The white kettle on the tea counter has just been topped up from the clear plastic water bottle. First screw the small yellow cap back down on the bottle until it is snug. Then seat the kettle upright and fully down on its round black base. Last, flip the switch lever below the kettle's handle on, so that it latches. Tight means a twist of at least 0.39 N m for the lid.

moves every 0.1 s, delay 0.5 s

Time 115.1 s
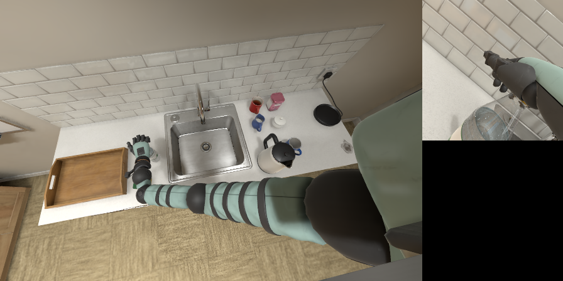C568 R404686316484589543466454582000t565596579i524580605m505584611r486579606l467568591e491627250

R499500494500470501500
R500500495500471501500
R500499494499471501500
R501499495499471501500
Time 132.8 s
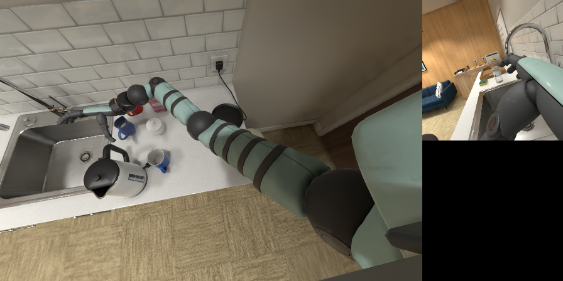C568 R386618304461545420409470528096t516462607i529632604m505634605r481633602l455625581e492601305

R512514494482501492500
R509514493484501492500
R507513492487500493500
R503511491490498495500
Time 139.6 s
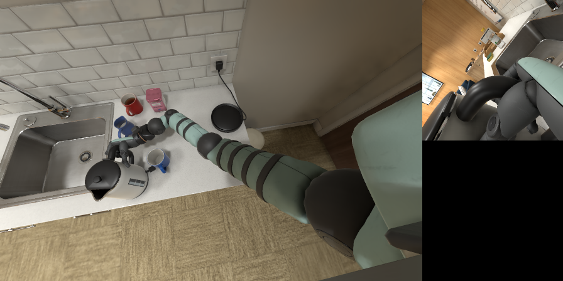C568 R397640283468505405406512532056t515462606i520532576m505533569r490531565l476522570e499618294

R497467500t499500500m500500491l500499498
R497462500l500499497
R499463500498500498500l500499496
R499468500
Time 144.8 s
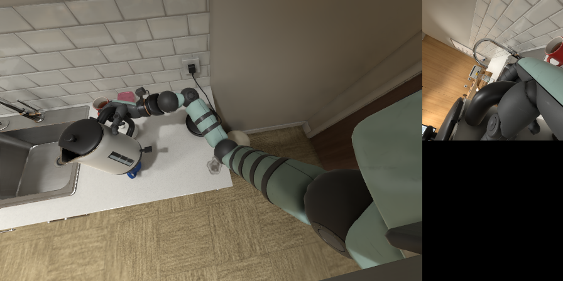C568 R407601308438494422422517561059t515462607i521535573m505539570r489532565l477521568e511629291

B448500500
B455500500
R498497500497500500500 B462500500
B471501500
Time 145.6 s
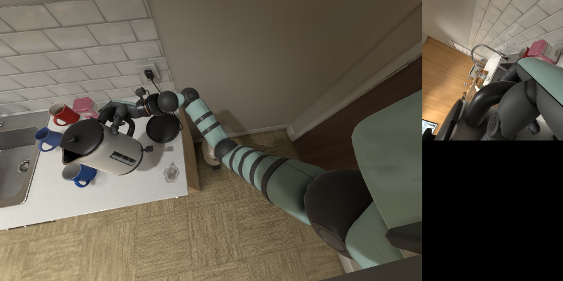C568 R407601308438494422422517561059t515462607i521535573m505539570r489532565l477521567e512629291

hold
hold
hold
R501499504497501499500
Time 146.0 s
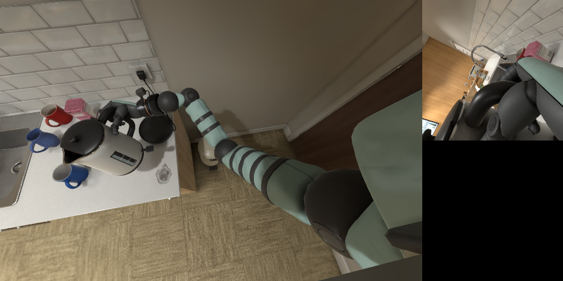C568 R407602308438493422422517561059t515462607i521535573m505539570r489532565l477521567e514629291

R503500508497503499500
R506501512498505500500
R509503515498506500500
R512505520497507499500
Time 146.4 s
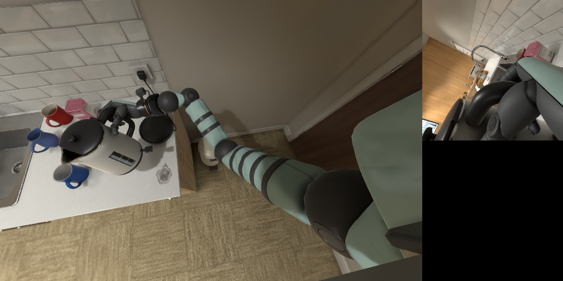C568 R407601308438493422422517561059t515462607i521535573m505539570r489532565l477521567e515629291

R514506523497508499500
R516507527498510500500
R518509530498512500500
R520511533498513500500
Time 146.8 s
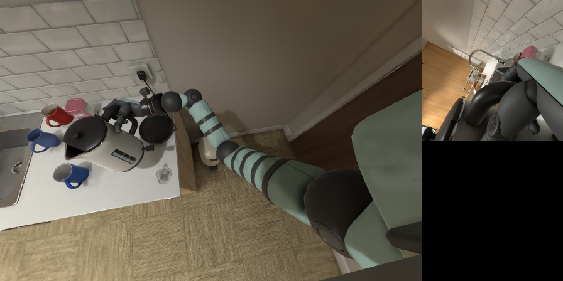C568 R409602311435493425425516564059t515462607i521535573m505539570r489532565l477521567e517630291

R521512534497514500500
R522512535497514500500
R522511534498514500500
R520510532498513501500
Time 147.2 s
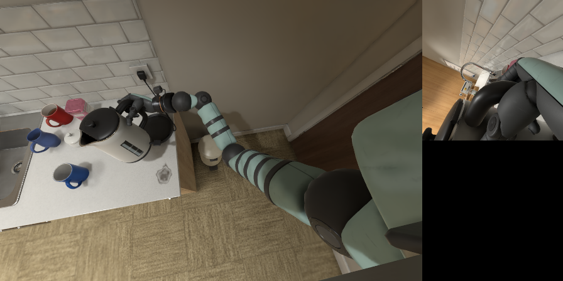C568 R416607323424493435435516575059t515462607i521535573m505539570r489532565l477521567e522633289

R517510528497512501500
R514510523497511501500
R511510519497509501500
R506511511497505501500
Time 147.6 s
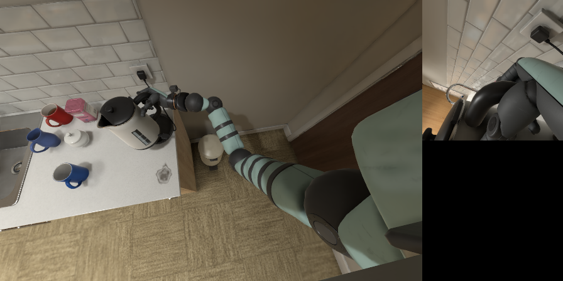C568 R426613339412493453452516586059t515462607i521535573m505539570r489532565l477521567e529637285

R502511505
R499509501
R499506501
hold
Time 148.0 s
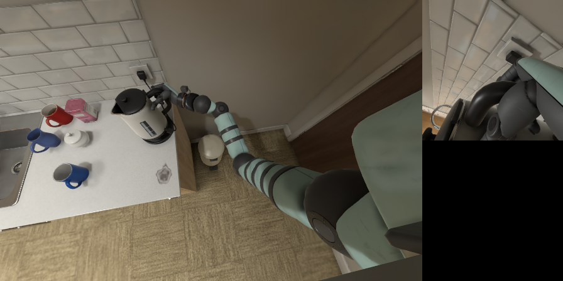C568 R432618350406493467467515593059t515462607i521535573m505539570r489532565l477521567e534639281

hold
hold
R498497500498501502500
hold
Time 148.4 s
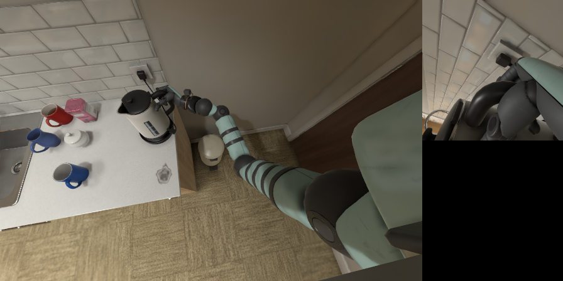C568 R435625354404493471471516594059t515462607i521535573m505539570r489532565l477521567e535640279

hold
hold
hold
R499498501
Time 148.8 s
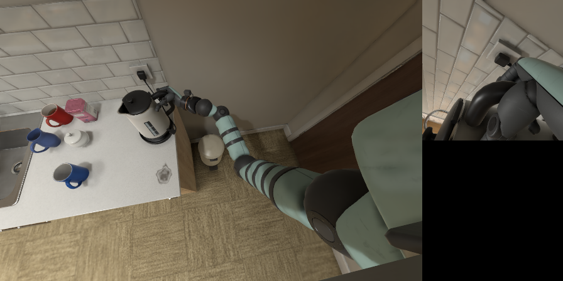C568 R435625354404493472471516594059t515462607i521535573m505539570r489532565l477521567e535640279

R499501502
R499502503498500502500
R499503503
R499503502
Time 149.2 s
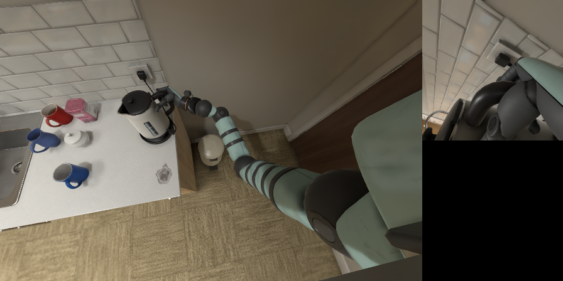C568 R434625354404492472471515595059t515462607i521535573m505539570r489532565l477521567e535641278

R499503501
R499503501
R499503501
R499502501
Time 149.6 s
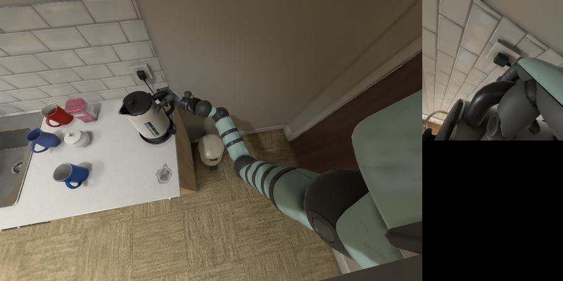C568 R434627354404491472471515595059t515462607i521535573m505539570r489532565l477521567e535640279

R499502501
R499503501
R499503501
R499503501
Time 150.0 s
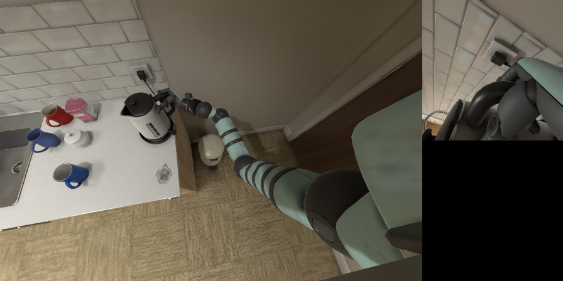C568 R434629355404491472471515595059t515462607i521535573m505539570r489532565l477521567e535640279

R499503501
R499505500
R499497500
Ri500501497l500500497
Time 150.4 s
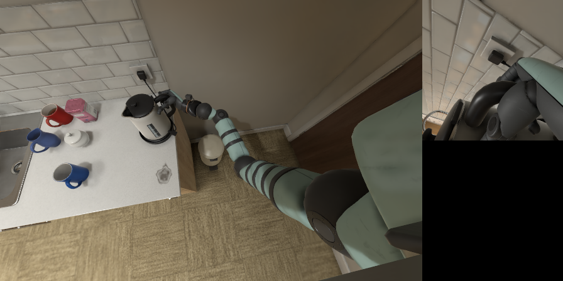C568 R434632355404491472471514595059t515462607i521535573m505539570r489532565l477521567e535641278

hold
Ri500501496
hold
Rl500499500
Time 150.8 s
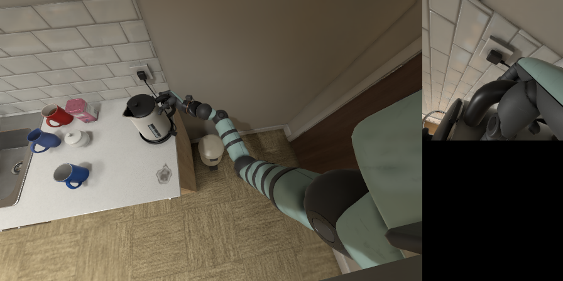C568 R434633355404492472471515595060t515462607i521536572m505538569r489532565l477521567e535641278

R499498501i500501496
hold
R500499501
hold
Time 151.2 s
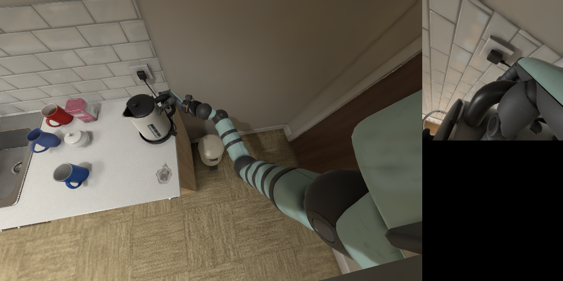C568 R434632355404491472471515595060t515462607i521536572m505538569r489532565l476522565e535641278

hold
hold
R500501501501500500500i500500498m500500496r500501499
Ri500500499m500500499r500500499
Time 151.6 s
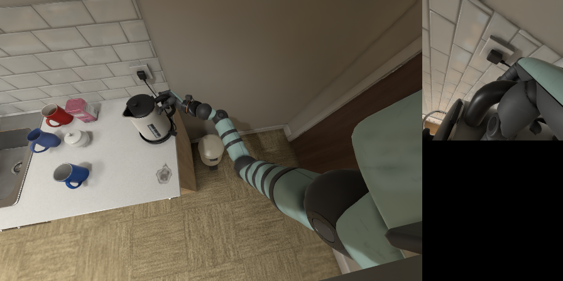C568 R434632355404491472471515595060t515462607i521536572m505538569r489532565l477521566e535641278

Ri500500501r500501500l500501500
Ri500501500m500500499r500501500l500501501
Rm500501499r500501500
Ri500501499r500501500l500501501
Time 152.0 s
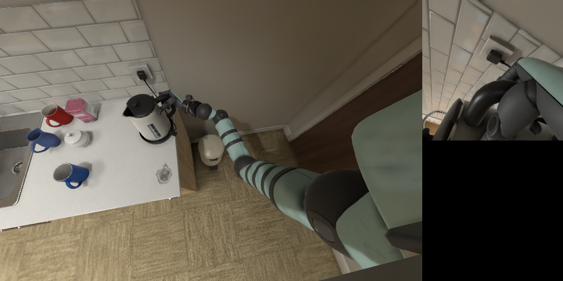C568 R434632355404491472471515595060t515462607i521536572m505538569r489532565l477521566e535641278

Ri500509531m500509530r500510531l497515527
Rt501500500i502540550m500530549r497541552l492543541
R503501503i504552543m500546544r497549545l490550534
R507501507499499500500i504551518m500541522r497541522l491542515
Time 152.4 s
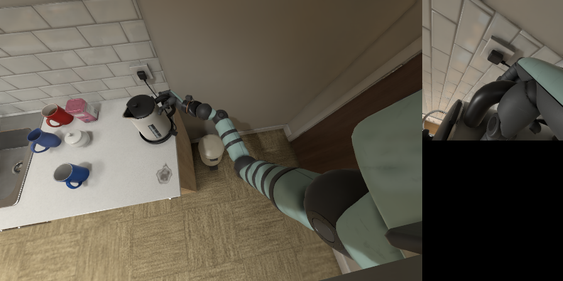C568 R434632355404492472471513595060t515462607i521536574m505538571r489532566l476522566e535641278

R512501512i503532501m500536507r498528505l494528502
R516501513i503527493m500527500r498527501l496520497
R524499508i502520490m500528492r498523497l496519493
R531498500i503522485m500522489r497525491l495521489
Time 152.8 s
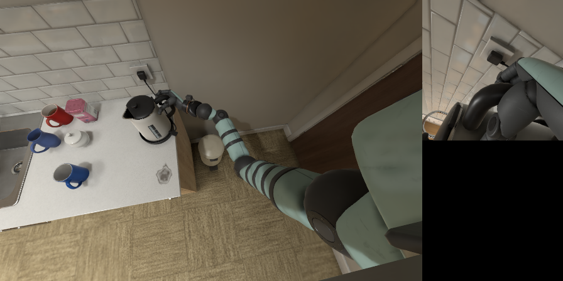C568 R435632355404491472471514595081t515462607i522560618m505556613r488555611l471550604e535641278

R534497484i502520484m500523485r498520489l495520487
R534496471m500514490r498517489
R532496467m500510492r499514489l497511490
R528495470r499510491l498510490
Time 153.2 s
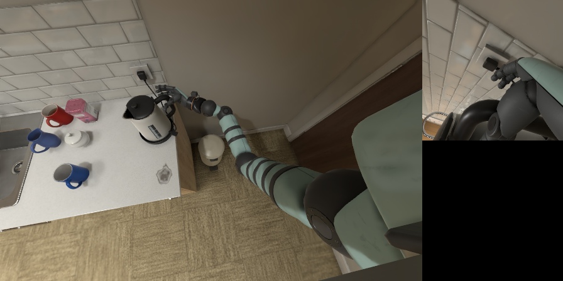C568 R441632360405491472471514595096t516462607i526609622m505604624r484600622l463590608e536639282

R524495475l498510488
R520497479m500501499
R516498484l499503496
R511498488
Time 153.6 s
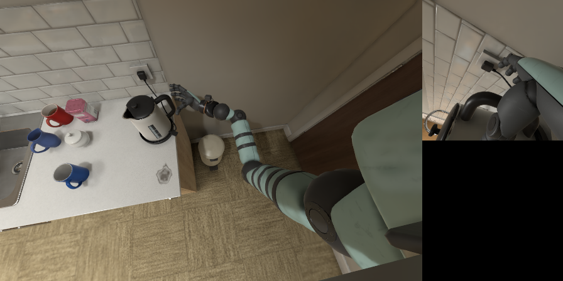C568 R456631352404491472471515595096t516462607i529631605m505630609r482625609l458613595e543643274

R505499494
hold
R500500500
hold
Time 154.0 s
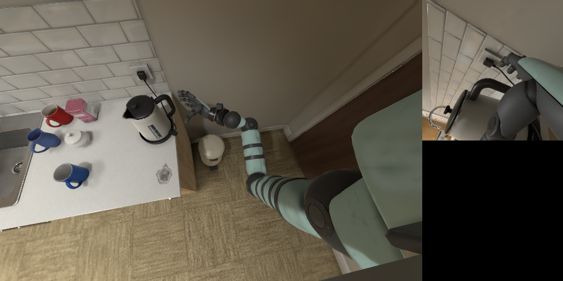C568 R465629342404491472471515595096t516462607i529632604m505633606r481633602l455624583e547646262

hold
hold
R501500500
hold
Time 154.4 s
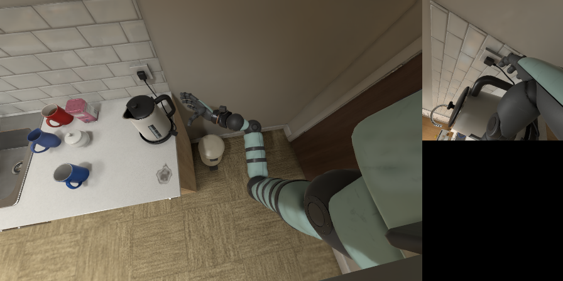C568 R468629339405491472471514594096t516462607i529632604m505633605r481633602l455625581e548646259

R501500500
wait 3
Rt515511507i500502499m500501500
Rt550544510i501505498m500505501r500502500
Rt564582494i501506497m500515498r499506500l500499501
Rt540607470i501507495m500517497r499510497l500498503
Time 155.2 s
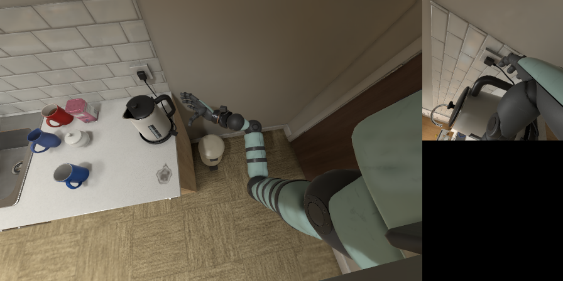C568 R469629339405491472470514594096t516462607i529632604m505633605r481633602l455625582e548646259

Rt493598459i500504497m500511497r499508496l501498503
Rt474559472i500503497r500504498
Rt482521491m500500501r500500501
Rt492502503i500497503m500491509r500497503
Rt493493511i499489511m500446525r503471519l502493507
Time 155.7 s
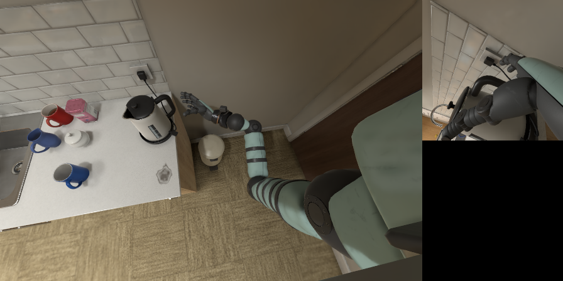C568 R469629339405491472470514594096t567505615i530637602m505642605r481636601l455625582e548646259

Rt485487516i497476519m500400501r508420514l510454520
Rt476483514i497474518m500406456r508401472l517420498
Rt478488508m500448442r505433444l514428461
Rt486491503i499491505r501478449l506466454
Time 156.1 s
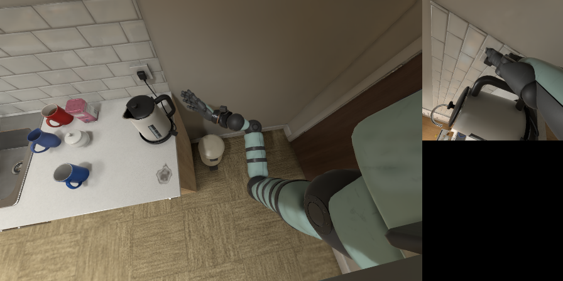C568 R469629339405491472470514594033t563600575i530642598m505653602r480644598l456623585e548646259

Rt494491500i500497501l501495472
Rt498490498i500497501m500500494
Rt498490494m500501495r500500498l500500496
R500502499502500499500t498492498
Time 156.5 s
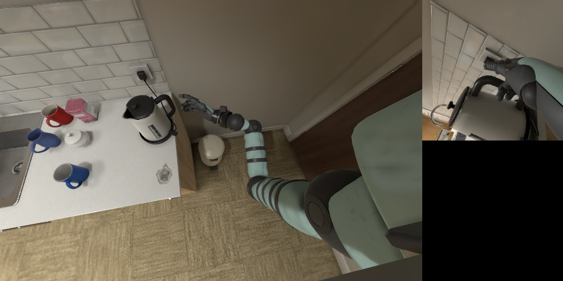C568 R469629339405491471470514594000t548589593i527620616m505551604r488559610l467571604e548646259

R499504498505500497500t499496500
R499505497508499495500
R498506496510499494500
R498508496513499492500
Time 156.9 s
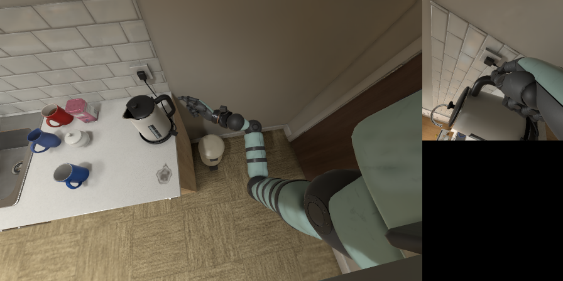C568 R469629339405491472471514594000t535587597i527611621m505539567r489537559l473536556e548646259

R498511493515498490500
R498512493518498489500
R497513492520497488500
R497514492521497487500
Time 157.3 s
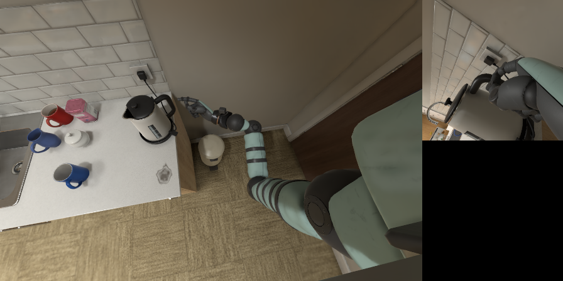C568 R468630338404496471471510595000t533578594i526610621m505540564r489537559l473536554e548646259

R498514493521497487500
R498515492520496487500
R498515492520496488500
R498514492521495488500
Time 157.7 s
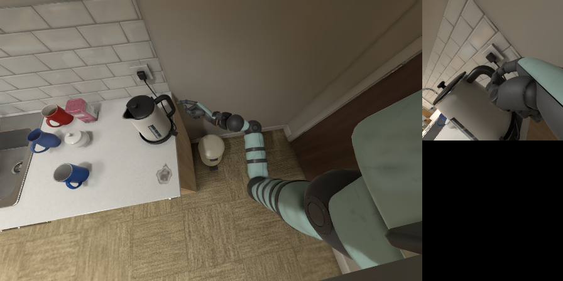C568 R468636335406518470468491594000t533578594i526610621m505540564r489537559l473536554e548646258

R499514491521495487500
R500514493520495487500
R500515492520495487500
R500515492520494487500
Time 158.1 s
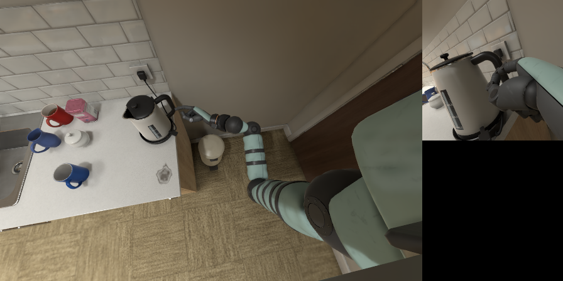C568 R467643332414545475459469586000t533578595i526610621m505540564r489537559l473536554e548646257

R500515491519494487500
R500513493518494488500
R501512493517494489500
R502511495515495490500
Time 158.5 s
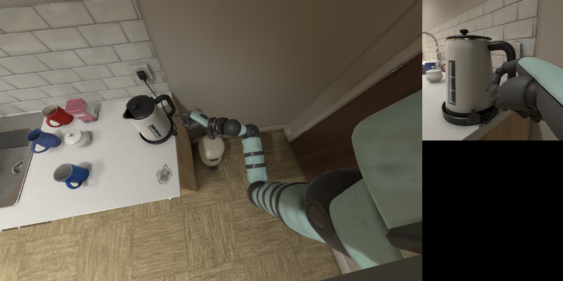C568 R467651329426566487446453570000t533578595i526610621m505540564r489537559l473536554e548647254

R501509495512496492500
R501507496509497494500
R501506497507497495500
R501510499
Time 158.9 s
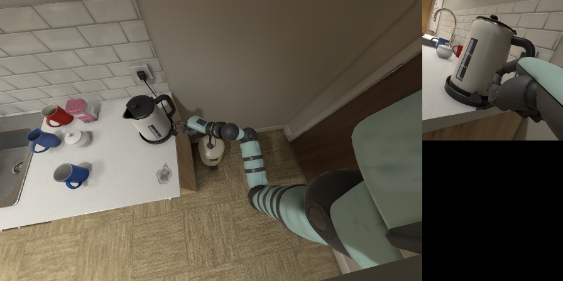C568 R467658326441581503431447549000t533578595i526610621m505540564r489537559l473536554e548647250

R500514500
R500514500
R500512500
R500510500
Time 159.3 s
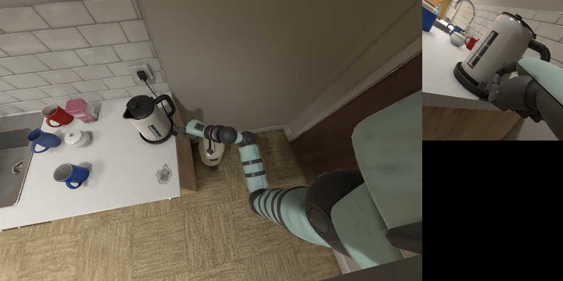C568 R468662324450586515422449536000t533578595i526610621m505540564r489537559l473536554e549647246

R500509499
R500508499
R500507500
R500506500
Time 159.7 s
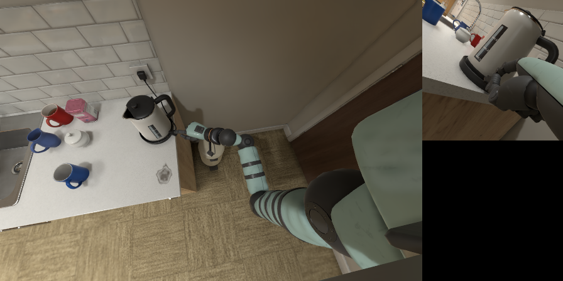C568 R469667324453586518420450532000t533578595i526610621m505540564r489537559l473536554e549647245

hold
R500501500
hold
hold
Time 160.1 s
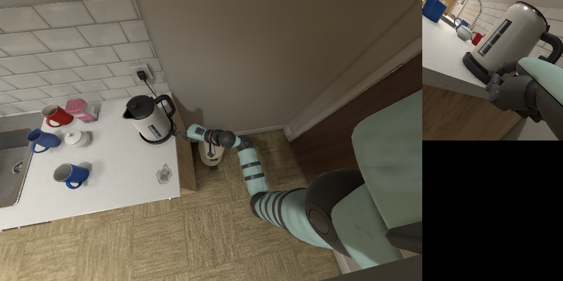C568 R468671324453586518420449532000t533578595i527611621m505540564r489537559l473536554e550647243

R500495500
R500489500
R501483499
R502478497
R505475490
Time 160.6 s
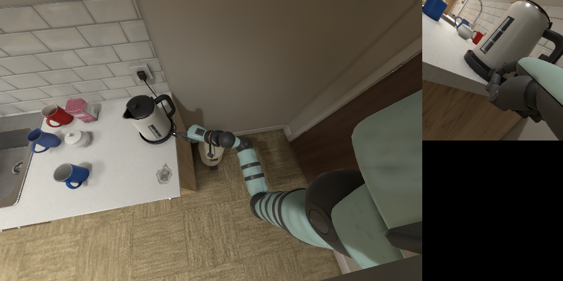C568 R469673324453586518420450532000t533578595i526610621m505540564r489537559l473536554e550647243

R508473484
R511476479
R512479478
R511484479
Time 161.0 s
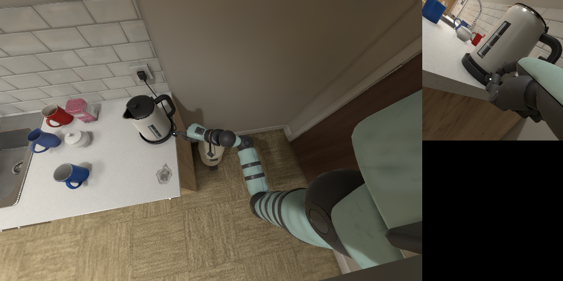C568 R469668324453586518420450532000t533578595i526610621m505540564r489537559l473536554e549647244

R509487483
R507490488
R504494492
R502497496
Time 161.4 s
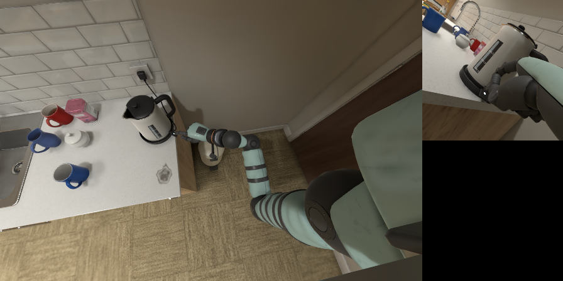C568 R472657317453586518420450532000t533578595i526610621m505540564r489537559l473536554e550647241

hold
hold
hold
hold
